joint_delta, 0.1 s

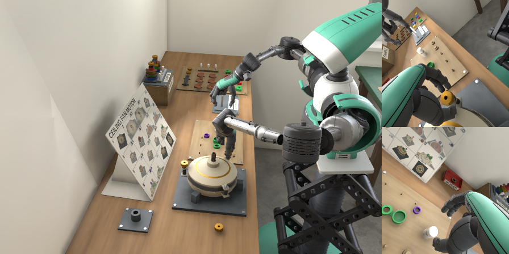R joints 98 75 -85 136 61 -75 64, 442 -209 151, 0 1 -100, 100 1 0, 51, tips 15 14 124, 23 80 125, 6 80 125, -10 40 66, -22 39 60. L joints 122 52 -122 113 130 -50 -57, 409 95 101, -1 2 -100, 13 99 2, 34, tips 15 -22 124, 24 -72 126, 7 -72 125, -10 -41 65, -22 -40 58. Torso joints 235. Base. Camera 456 1283 926, 7 -85 -52, -99 -10 3

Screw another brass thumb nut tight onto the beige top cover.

R500500500498501501498499t500501500i500500500m500499500r500500500l500500500 L611516388592374645791501t500500500m500500500r500500501l500500501 T499 B500500500
